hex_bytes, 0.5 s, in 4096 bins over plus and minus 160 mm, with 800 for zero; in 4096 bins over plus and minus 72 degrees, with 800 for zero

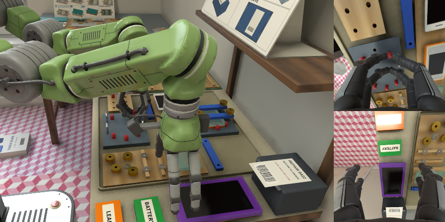R 36 392 403, 1 100 0, -21 0 98, 126, tips 18 -74 147, 18 74 147, -18 74 147, -18 -74 147. L -81 469 746, 0 100 0, 100 0 -4, 6, tips 18 11 146, 18 -11 145, -18 -5 143, -18 5 143. Base. Camera 512, 3 52 85, 100 -5 0

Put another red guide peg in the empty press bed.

8008008008008008000008008008008008008008008008008008008008017FE887800800800FFF800800800800800800800800800800800800800800800
